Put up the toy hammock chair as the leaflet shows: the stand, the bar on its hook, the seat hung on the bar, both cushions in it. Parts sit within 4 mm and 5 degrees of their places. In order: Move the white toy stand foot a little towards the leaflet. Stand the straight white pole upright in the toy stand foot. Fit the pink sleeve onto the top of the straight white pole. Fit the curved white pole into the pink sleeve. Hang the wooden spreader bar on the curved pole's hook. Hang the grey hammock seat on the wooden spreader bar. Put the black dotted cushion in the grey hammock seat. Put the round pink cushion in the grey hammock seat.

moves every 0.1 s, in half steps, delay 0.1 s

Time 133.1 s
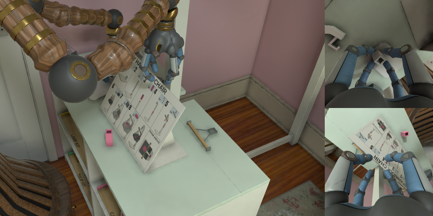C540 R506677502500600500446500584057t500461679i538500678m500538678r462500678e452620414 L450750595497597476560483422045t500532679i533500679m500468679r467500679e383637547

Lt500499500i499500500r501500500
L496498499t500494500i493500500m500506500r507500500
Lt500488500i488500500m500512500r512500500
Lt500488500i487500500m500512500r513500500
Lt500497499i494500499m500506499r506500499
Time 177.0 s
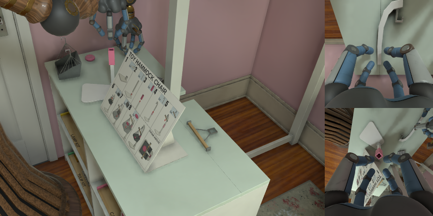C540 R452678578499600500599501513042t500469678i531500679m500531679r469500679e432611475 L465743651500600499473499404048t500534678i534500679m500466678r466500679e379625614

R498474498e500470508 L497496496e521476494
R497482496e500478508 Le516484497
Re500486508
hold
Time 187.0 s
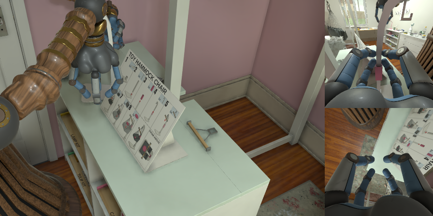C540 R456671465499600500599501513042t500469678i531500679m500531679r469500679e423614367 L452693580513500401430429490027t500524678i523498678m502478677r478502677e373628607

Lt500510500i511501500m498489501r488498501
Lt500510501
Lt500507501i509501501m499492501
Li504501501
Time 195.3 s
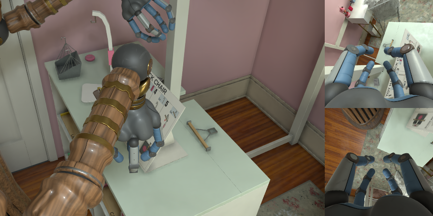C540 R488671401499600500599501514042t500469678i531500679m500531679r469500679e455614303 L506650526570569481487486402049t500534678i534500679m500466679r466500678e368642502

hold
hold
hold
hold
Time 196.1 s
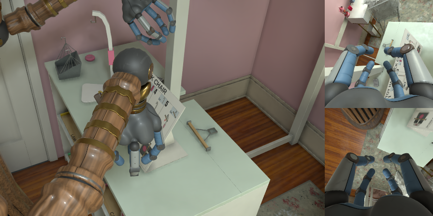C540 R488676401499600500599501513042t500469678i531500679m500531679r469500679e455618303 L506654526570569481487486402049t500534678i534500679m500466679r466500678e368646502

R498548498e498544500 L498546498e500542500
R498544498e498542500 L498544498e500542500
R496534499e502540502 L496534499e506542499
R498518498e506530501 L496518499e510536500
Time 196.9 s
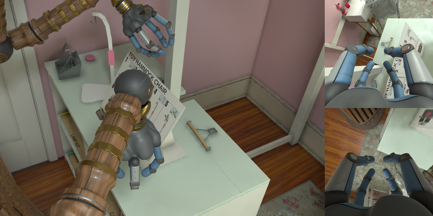C540 R488686401499600500599501513042t500469678i531500679m500531679r469500679e455629303 L506664526570569481487486402049t500534678i534500679m500466679r466500678e368657502

L500500500m500501500
L512508498499498504500i499500500m500502500r501500500
L526518495498496511500t500496499i494500498m500507498r506500498
L542528496497492517500t500500501i499500500m500501500r500499500
L555536497496490521500t500496499i495500498m500506498r505500498
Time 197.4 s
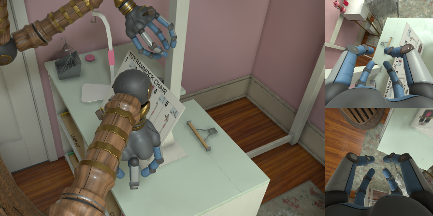C540 R488686401499600500599501513042t500469678i531500679m500531679r469500679e455629303 L510667526567572481490484402043t500532678i531500678m500470678r469500678e379660499

L560540494496486521500t500501501i502500501m500499501r498500501
L560542494496482519500t500497499i496500499m500504499r504500499
L556544497496478519500t500500501i502500501m500497501r498500501
L558548497496474519500r499500501
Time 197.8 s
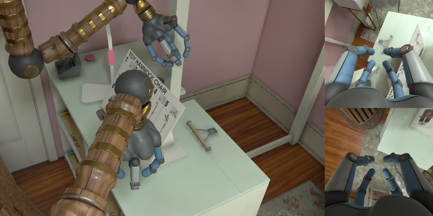C540 R488686401499600500599501514042t500469678i531500679m500531679r469500679e455629303 L523677525557580484504479402040t500531678i529500678m500472678r470500677e404663485

L569560499494466520500
L575572499494458520500i501500501r499500501e607480424
L573580500494454522500
L564586495496452521500
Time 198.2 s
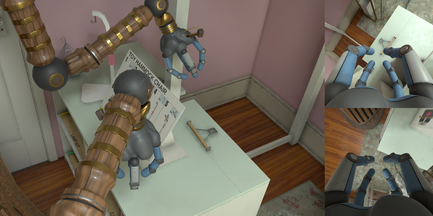C540 R488686401499600500599501513042t500469678i531500679m500531679r469500679e455629303 L538692525548588493532475409043t500531679i532500679m500469679r468500679e427659469

L551588492498454523500
L535590483499456525500
L522590475499458525500
L512590469497458525500
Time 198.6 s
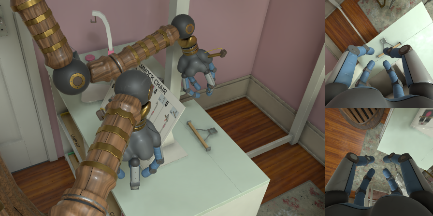C540 R488686401499600500599501513042t500469678i531500679m500531679r469500679e455629303 L549713522531595502564481426043t500531679i532500679m500469679r468500679e442653461

L503590465495458525500
L497588464493460526500
L493582465492464524500
L492568469492468522500
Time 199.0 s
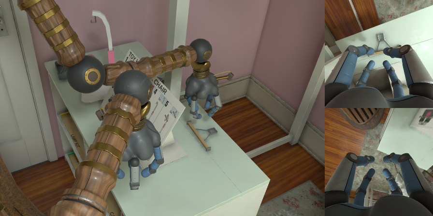C540 R488686401499600500599501513042t500469678i531500679m500531679r469500679e455629303 L549733514511599503586492450043t500531679i532500679m500469679r468500679e454646458

L491548477493478516500
L494526489496488509500
L495508497
L498500498
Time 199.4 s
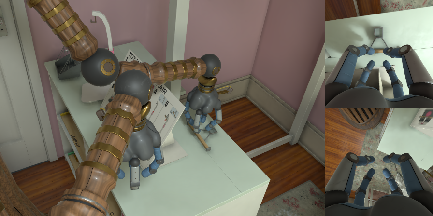C540 R488686401499600500599501513042t500469678i531500679m500531679r469500679e455629303 L548742510500600500593500463043t500531679i532500679m500469679r468500679e460643460

hold
hold
hold
hold
L496498503
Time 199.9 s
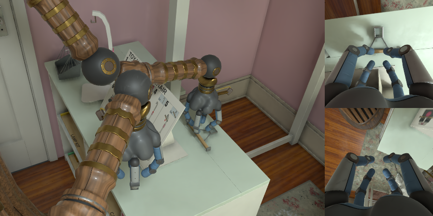C540 R488686401499600500599501513042t500469678i531500679m500531679r469500679e455629303 L548742510500600500593500463043t500531679i532500679m500469679r468500679e460643460

hold
hold
hold
L498508498
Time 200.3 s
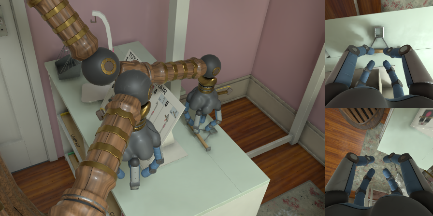C540 R488686401499600500599501513042t500469678i531500679m500531679r469500679e455629303 L548742510500600500593500463043t500531679i532500679m500469679r468500679e460643460

L496520499
L494530499
L496536499
L496536499
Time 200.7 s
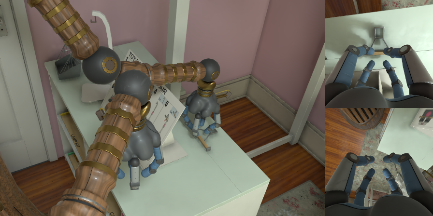C540 R488686401499600500599501513042t500469678i531500679m500531679r469500679e455629303 L547749510500600500593500463043t500531679i532500679m500469679r468500679e461643463

L498530500
L498522500
L498514498
Lt500502500i503500501
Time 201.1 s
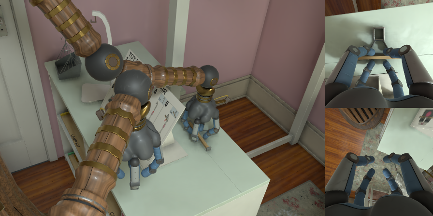C540 R488686401499600500599501513042t500469678i531500679m500531679r469500679e455629303 L547754510500600500593500463041t500529678i528500677m500469679r468500679e462642465

Li505500502
Lt500504501i507499503
hold
Lt500501502i504499503m500502500r503500500
Lt500495501i497500502m500508500r508500500
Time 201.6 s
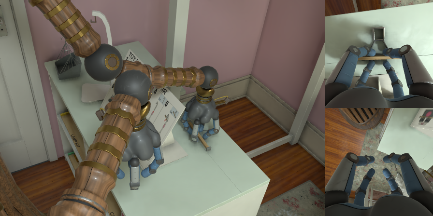C540 R488686401499600500599501513042t500469678i531500679m500531679r469500679e455629303 L547754510501600500593500463040t500529678i527500677m500469679r469500679e462642465

L496506501t500491501i493500502m500512500r512500500
Lt500490501i491500501m500512500r512500500
Lt500497499i497499499m500505498r506500498
Lt500495496i492500495m500508495r508500495
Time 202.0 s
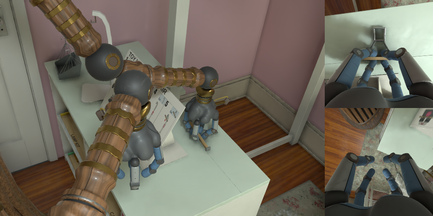C540 R488686401499600500599501513042t500469678i531500679m500531679r469500679e455629303 L547755510500600500593500463021t500520679i521500679m500479679r479500679e462642465

L496498501t500495496i492500495m500508495r509500495
L498488498t500492497i491499496m500509496r509501496
L498480498m501507497r508502497
L496468499t500494498m502507498r508503497
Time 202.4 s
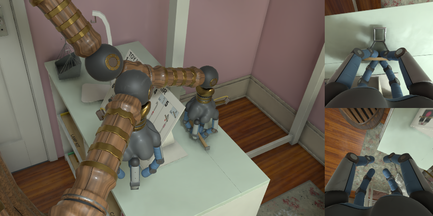C540 R488686401499600500599501513042t500469678i531500679m500531679r469500679e455629303 L547753510500600500593500463017t500518678i518502677m498482677r482498678e461643464

L496460501500502502500i493497497m503507497r508504496
L498464500r509505495
L498476500m504507497r508505496
L496488501
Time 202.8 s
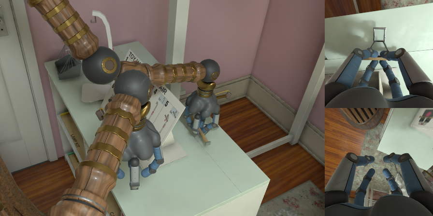C540 R488686401499600500599501513042t500469678i531500679m500531679r469500679e455629303 L547746510500600500593500462016t500518678i518502677m499482677r482498678e460643462

Li493496497r508506496
L498498500
hold
hold
hold
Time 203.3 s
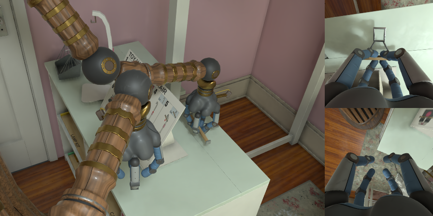C540 R488686401499600500599501513042t500469678i531500679m500531679r469500679e455629303 L547746510499600500593501462017t500518678i518502678m499482678r482498678e460643462

L499486504501504496500t500494497i493495496m505506496r508507496e498498492
L500470510504512489500
L502448520507520482500
L500428529509528476500
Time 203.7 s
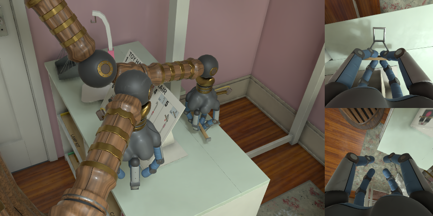C540 R488686401499600500599501513042t500469678i531500679m500531679r469500679e455629303 L547741512505600502590496456017t500518678i518501677m499482677r482499678e458644459

R496498501 L494414534510534469500t500492496i491495496m505509496r510508495
L487406537510536467500t500491495i490495494m506510495r512508493
L477402539510536467500i489494494m506511495
L469400537510534469500r512509493
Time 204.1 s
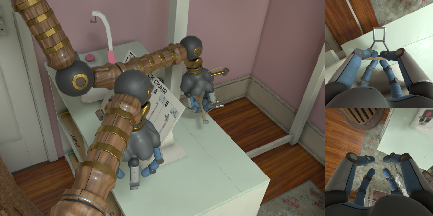C540 R488686401499600500599501513042t500469678i531500679m500531679r469500679e455629303 L547722519528596506574482435016t500518678i517502677m499482677r482499678e441653459

L461402532511534471500
L457402529511532473500
L448408525508530476500
L444412517504528479500
